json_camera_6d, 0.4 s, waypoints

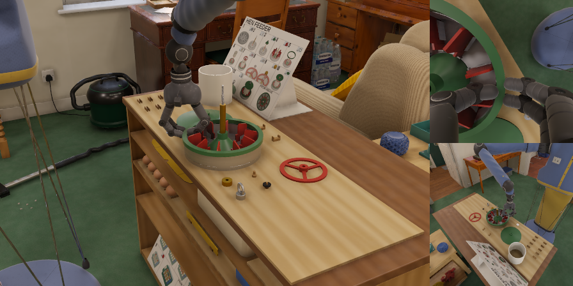R -89 -25 1481, 4 88 48, -99 -5 17, 6, tips 0 -16 158, 15 12 159, -15 13 160. Base. Camera 706, -1 -89 -46
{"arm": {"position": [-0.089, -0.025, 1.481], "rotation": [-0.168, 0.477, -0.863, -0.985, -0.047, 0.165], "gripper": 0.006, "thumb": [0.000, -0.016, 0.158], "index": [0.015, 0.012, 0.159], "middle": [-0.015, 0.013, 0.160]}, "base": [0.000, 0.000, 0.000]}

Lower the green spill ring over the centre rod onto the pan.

{"arm": {"position": [-0.089, -0.026, 1.481], "rotation": [-0.168, 0.478, -0.862, -0.985, -0.044, 0.167], "gripper": 0.005, "thumb": [0.000, -0.017, 0.158], "index": [0.015, 0.013, 0.159], "middle": [-0.015, 0.014, 0.160]}, "base": [0.000, 0.000, 0.000]}
